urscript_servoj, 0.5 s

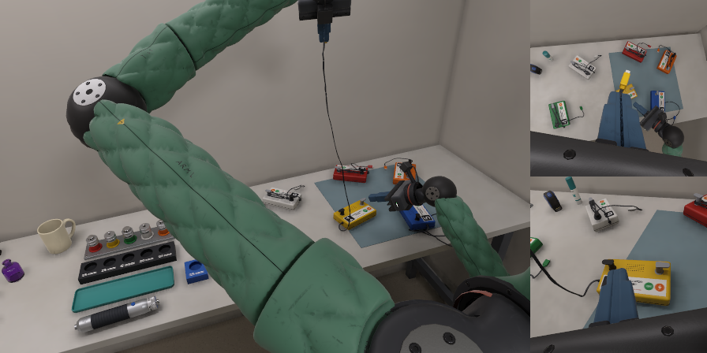R joints 10 6 -5 118 34 -68 157, 776 -124 125, 73 52 -45, 58 -82 0, 0. L joints 109 34 -76 101 86 -87 -131, 797 39 639, 50 -21 -84, -35 -94 3, 0. Torso joints 733. Camera -66 406 845, 82 -18 -54, -26 -96 -8
servoj([0.1710, 0.1033, -0.0909, 2.0512, 0.5864, -1.1806, 2.7465]) # right
rq_move(255) # right
servoj([1.8977, 0.5937, -1.3334, 1.7682, 1.5060, -1.5246, -2.2867]) # left
rq_move(254) # left
set_torso([0.733])

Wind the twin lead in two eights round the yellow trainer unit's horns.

servoj([0.1725, 0.1020, -0.0930, 2.0506, 0.5825, -1.1810, 2.7458]) # right
rq_move(254) # right
rq_move(255) # left
